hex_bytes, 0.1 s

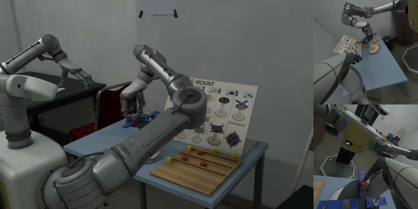R -111 424 1146, 0 100 0, -91 0 -41, 10, tips 15 32 134, 16 69 136, 6 47 79, -10 43 70. L -411 377 1430, 0 100 0, -93 0 38, 104, tips 6 35 118, 25 -136 118, 7 -137 118, -12 -138 114. Base. Camera 611, -1 31 95, 100 5 0

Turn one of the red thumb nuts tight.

8008008007FE804841FFF80181C7F98017E67F8800800800800800800800800800800800800000800800800800800800800800800800800800800800800
